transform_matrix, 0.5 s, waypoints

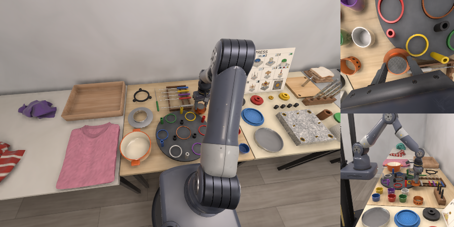R 532 -114 78, -9 -2 -100, -13 99 0, 55. Base. Head -7 54. Camera 14 144 764, 58 -7 -81, -12 -99 0
matrix: -0.987 -0.135 -0.088 0.532 -0.134 0.991 -0.016 -0.114 0.089 -0.004 -0.996 0.078; gripper: 0.055
base: 0.000 0.000 0.000
head: -0.120 0.950

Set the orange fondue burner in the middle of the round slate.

matrix: -0.987 -0.143 -0.077 0.425 -0.143 0.990 -0.009 -0.013 0.077 0.002 -0.997 0.104; gripper: 0.045
